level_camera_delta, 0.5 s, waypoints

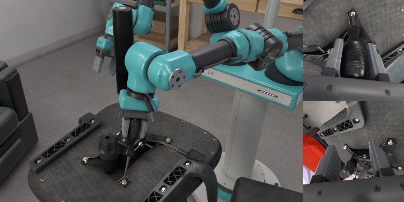R -166 477 973, -33 88 -35, 73 47 49, 49. L -48 490 640, -19 97 -14, -96 -21 -17, 34. Camera 1450, 0 53 85, 100 0 0

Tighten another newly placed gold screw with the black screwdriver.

R500500500 L501503500477620483467
